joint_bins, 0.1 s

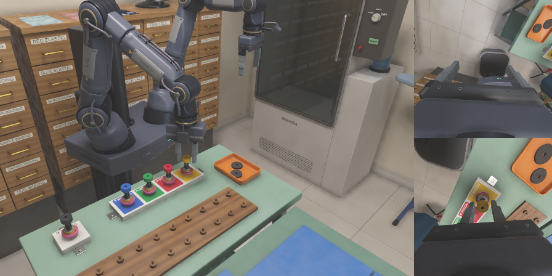R joints -41 27 -39 103 -4 58 75, 439 -179 77, 0 0 -100, 92 39 0, 37. L joints -24 14 -11 78 -17 93 13, 443 214 259, 0 0 -100, 0 -100 0, 110. Torso joints 459. Base. Camera 928 -832 624, -46 73 -50, 84 54 1

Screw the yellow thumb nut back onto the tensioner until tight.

135 126 138 128 122 129 91 86 128 128 128 128 128 128 128 255 128 128 128 128
